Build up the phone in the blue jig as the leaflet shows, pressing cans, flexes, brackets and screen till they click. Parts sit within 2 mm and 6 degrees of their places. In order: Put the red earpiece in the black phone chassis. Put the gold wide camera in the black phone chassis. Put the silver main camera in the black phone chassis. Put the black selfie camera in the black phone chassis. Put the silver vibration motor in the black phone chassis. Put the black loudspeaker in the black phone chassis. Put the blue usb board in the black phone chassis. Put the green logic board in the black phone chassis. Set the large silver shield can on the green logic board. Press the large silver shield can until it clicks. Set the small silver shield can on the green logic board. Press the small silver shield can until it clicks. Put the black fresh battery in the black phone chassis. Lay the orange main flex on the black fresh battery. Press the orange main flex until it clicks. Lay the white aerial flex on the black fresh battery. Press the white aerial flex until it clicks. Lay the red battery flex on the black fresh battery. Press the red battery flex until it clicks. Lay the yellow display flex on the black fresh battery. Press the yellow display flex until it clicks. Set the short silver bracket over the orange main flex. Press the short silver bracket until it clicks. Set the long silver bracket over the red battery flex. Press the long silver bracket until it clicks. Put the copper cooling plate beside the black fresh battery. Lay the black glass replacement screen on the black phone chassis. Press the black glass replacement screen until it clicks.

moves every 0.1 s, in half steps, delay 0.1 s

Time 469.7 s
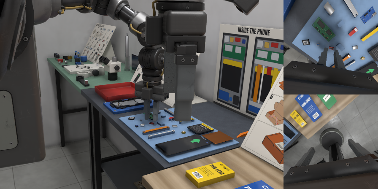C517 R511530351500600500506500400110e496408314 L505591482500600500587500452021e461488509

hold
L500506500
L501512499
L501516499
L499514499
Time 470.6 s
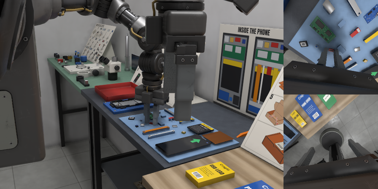C517 R511529351500600500506500400110e496408314 L505595482500600500588500452021e462491508

L500500500500500500492
hold
hold
hold
hold
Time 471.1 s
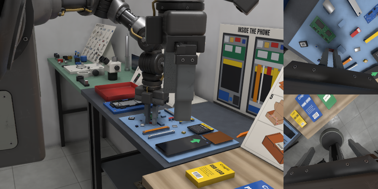C517 R511529351500600500506500400110e496408314 L505595482500600500588500452015e462491508

hold
L500490500
L500478503500502500500
L498466523500506500500
L495462547500514500500
L492468577500522500500
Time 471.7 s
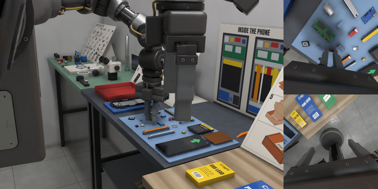C517 R511530351500600500506500400110e496408314 L505590485500600500586500449015e458487510

L493476599500528500500e450498525
L489486609500530500500
L491494611500530500500
L491498614500532500500e472512513
